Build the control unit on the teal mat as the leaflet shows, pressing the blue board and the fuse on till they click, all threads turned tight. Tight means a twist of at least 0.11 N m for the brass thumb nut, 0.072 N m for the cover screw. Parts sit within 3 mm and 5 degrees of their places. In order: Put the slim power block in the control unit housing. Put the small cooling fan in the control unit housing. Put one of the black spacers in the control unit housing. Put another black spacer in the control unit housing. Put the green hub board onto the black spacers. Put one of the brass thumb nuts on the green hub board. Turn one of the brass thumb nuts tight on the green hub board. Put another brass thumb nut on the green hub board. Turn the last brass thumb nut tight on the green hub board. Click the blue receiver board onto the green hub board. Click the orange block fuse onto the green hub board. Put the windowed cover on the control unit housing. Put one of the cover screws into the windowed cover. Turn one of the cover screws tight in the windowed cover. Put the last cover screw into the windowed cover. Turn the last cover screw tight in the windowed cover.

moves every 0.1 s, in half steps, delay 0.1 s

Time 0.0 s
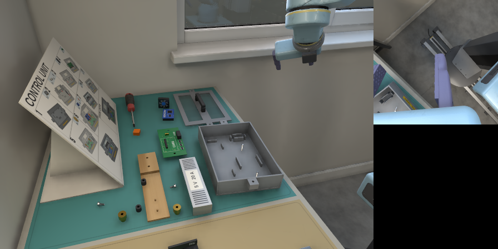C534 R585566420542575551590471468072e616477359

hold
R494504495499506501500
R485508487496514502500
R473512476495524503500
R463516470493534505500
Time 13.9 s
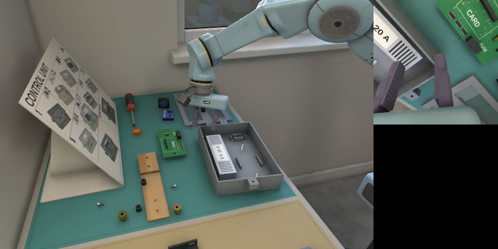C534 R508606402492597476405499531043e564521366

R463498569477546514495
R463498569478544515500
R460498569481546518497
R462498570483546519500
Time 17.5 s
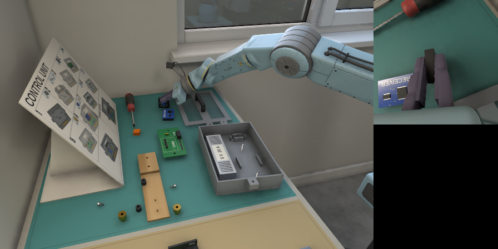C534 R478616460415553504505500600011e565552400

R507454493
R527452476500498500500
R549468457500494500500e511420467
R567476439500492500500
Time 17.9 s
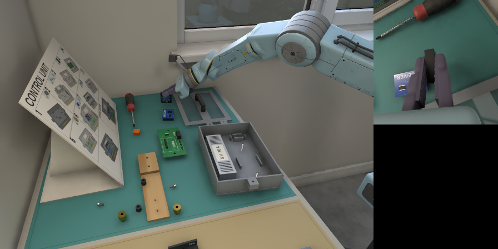C534 R482608457415553503504500600011e566544398

R579482429500492500500
R586486424500492500500
R589484421500490500500
R590484420500490500500
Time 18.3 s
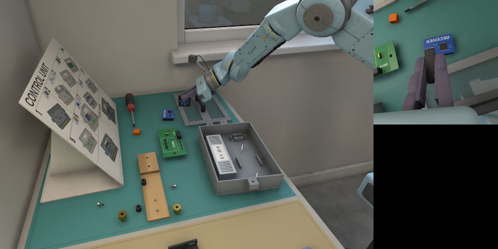C534 R499604442415553498498500600011e571524391

R593484419499490499500
R590484420499490499500
R589486421500490500500
R588486423500490500500
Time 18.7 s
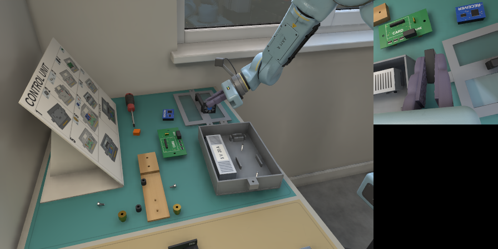C534 R519600424415553492491500600011e579509385

R584490427499490499500
R566510444499492499500
R547534462500494500500
R524546479
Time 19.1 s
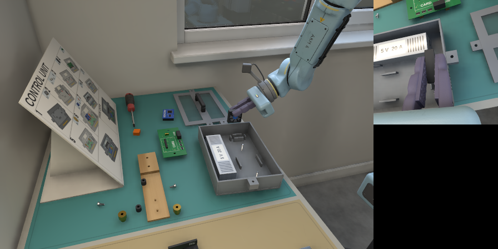C534 R534599411416553488486500599011e587500382

R509548492
R501530499
R500512500
hold
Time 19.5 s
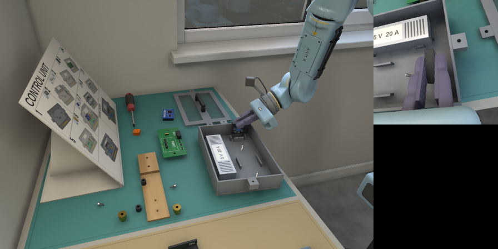C534 R537608409416553487484500599011e583506386

hold
hold
R503500500501500499500
R503502500503502497500
R503502500504502498500
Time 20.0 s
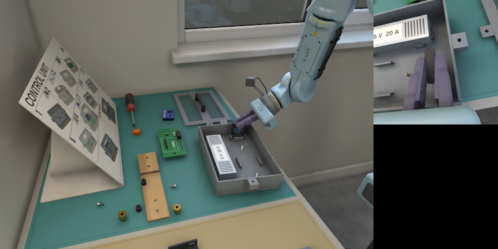C534 R537608408416553487484500599011e583506385

R500502500
R500506500
R499510499
R500512500
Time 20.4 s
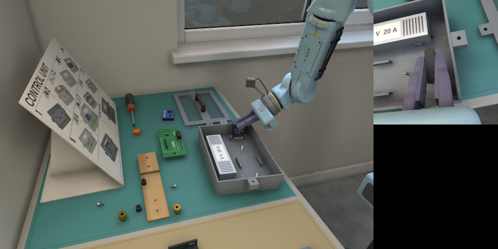C534 R537609408417554488485498599011e582506385

R500510500
R500510500
R500510500
R500510500
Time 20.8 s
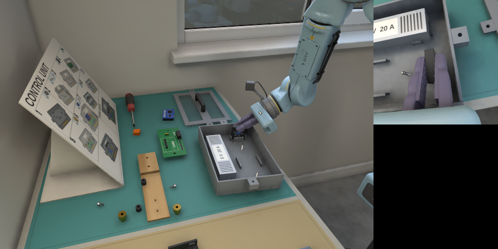C534 R537612408417554488485498599011e581508386

R500510500
R500512500
R501510501
R501506501
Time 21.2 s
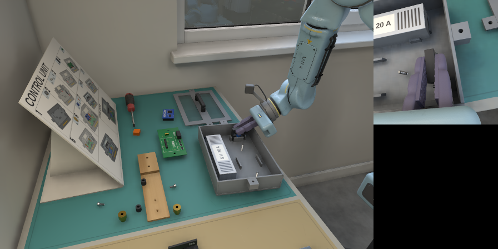C534 R537614408417554488485498599011e580510387

hold
R500500500
hold
hold
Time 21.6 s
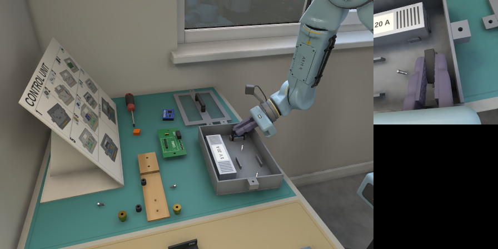C534 R537614408416554488485499599011e580510387

hold
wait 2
R500500500500500500509
hold
hold
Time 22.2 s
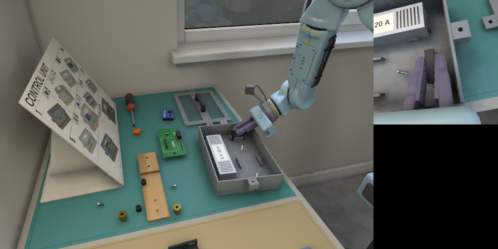C534 R537614408417554488485498599014e579510387

hold
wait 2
R500500503
R499496504
R497474503
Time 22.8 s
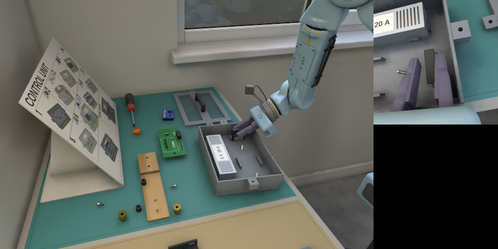C534 R537614408417554488485498599020e580510387

R493452496500500497500
R478452483500502494500
R456464469501504490500
R431486454502504486500
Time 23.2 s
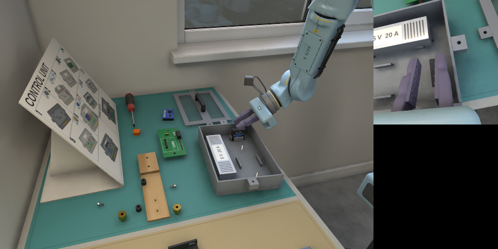C534 R535607408418555489486499599020e583504382

R414500443503506481500
R404508433502506480500
R404508431502508480500
R404508433502508480500
